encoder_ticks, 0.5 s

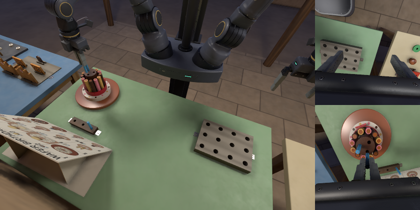R joints 4 13 -24 103 -15 57 -3, 383 -409 226, 0 0 -100, 30 95 0, 9. L joints 17 3 -15 104 -18 64 -25, 331 438 265, 0 0 -100, 0 100 0, 110. Torso joints 579. Base. Camera 851 68 659, -61 -16 -78, -28 96 3
2096,2192,1776,3215,1880,2699,2017,9,2239,2078,1882,3231,1840,2776,1768,110,579,0,0,2048

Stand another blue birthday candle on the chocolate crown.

2102,2199,1774,3227,1881,2680,2016,6,2239,2078,1882,3231,1840,2776,1768,110,579,0,0,2048
